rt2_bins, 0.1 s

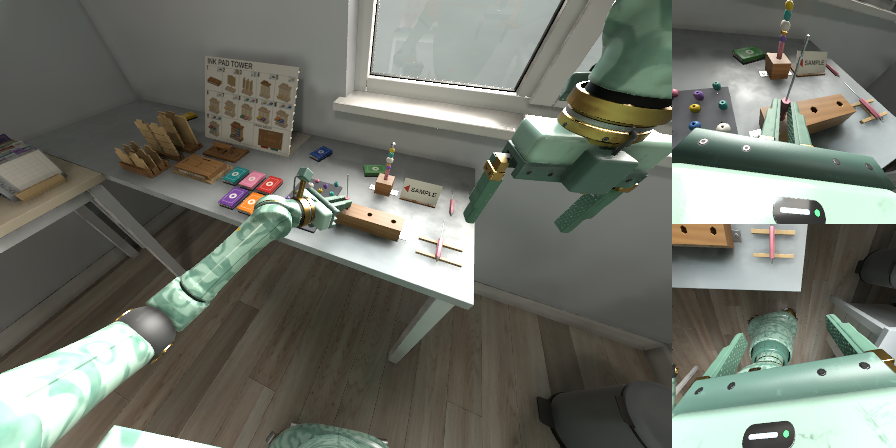R 445 -203 259, 0 0 -100, 0 -100 0, 110. L 644 51 75, 69 -64 -33, -68 -73 0, 11. Base. Camera 204 11 477, 66 9 -74, 14 -99 0

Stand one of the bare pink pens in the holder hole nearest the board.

0 128 128 128 128 128 128 0 128 128 128 128 128 128 201 128 128 128
